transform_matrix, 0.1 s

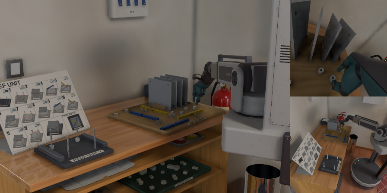R 474 -538 51, 12 10 -99, 64 -77 0, 11, tips 15 26 122, 15 69 123, 6 36 87, -8 32 78, -18 32 70. Base. Camera -214 1448 627, 43 -86 -25, -90 -45 -1
matrix: 0.759 0.640 0.119 0.474 0.632 -0.768 0.100 -0.538 0.155 0.000 -0.988 0.051; gripper: 0.011; thumb: 0.015 0.026 0.122; index: 0.015 0.069 0.123; middle: 0.006 0.036 0.087; ring: -0.008 0.032 0.078; little: -0.018 0.032 0.070
base: 0.000 0.000 0.000

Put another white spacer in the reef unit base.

matrix: 0.759 0.640 0.119 0.475 0.632 -0.768 0.100 -0.539 0.156 0.000 -0.988 0.040; thumb: 0.014 0.027 0.122; ring: -0.008 0.032 0.077; little: -0.018 0.033 0.071
